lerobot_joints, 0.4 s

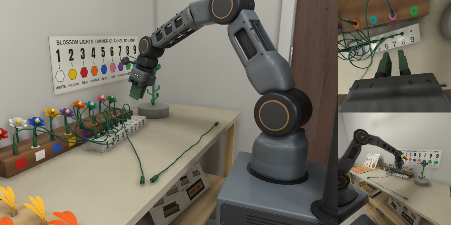R joints 21 26 90 10 45 -23, 581 -177 147, 35 -1 -94, -6 -100 -1, 20. Torso joints 391. Base. Camera 51 790 366, 37 -89 -25, -92 -38 0
{"j1.pos": 21.1, "j2.pos": 26.1, "j3.pos": 90.3, "j4.pos": 9.7, "j5.pos": 44.7, "j6.pos": -23.5, "grip.pos": 21, "t1.pos": 390.8, "forward.pos": 0.0, "left.pos": 0.0, "turn_left.pos": 0.0}

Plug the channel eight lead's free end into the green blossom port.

{"j1.pos": 11.0, "j2.pos": 23.9, "j3.pos": 86.2, "j4.pos": 0.8, "j5.pos": 71.9, "j6.pos": 6.1, "grip.pos": 21, "t1.pos": 390.8, "forward.pos": 0.0, "left.pos": 0.0, "turn_left.pos": 0.0}
